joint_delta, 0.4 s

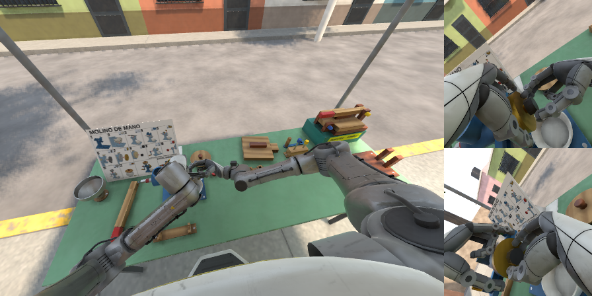R joints 47 43 -92 105 83 25 69, 512 45 170, -26 96 4, 95 27 -19, 39, tips 14 23 134, 26 78 136, 7 78 135, -11 43 71. L joints 19 18 -52 125 -13 -99 59, 510 72 185, 12 0 -99, -99 -6 -12, 61, tips 10 2 134, 16 -105 135, 6 -46 80, -10 -43 71. Torso joints 823. Base. Head -12 49. Camera 129 -17 759, 64 -13 -75, -20 -98 0

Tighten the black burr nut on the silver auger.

R484476485450374600418501t500499500i500501500m500500500r500500499 L495502500493503511503501t500500500i500500500m500499507r500500500 B500500500 E500500
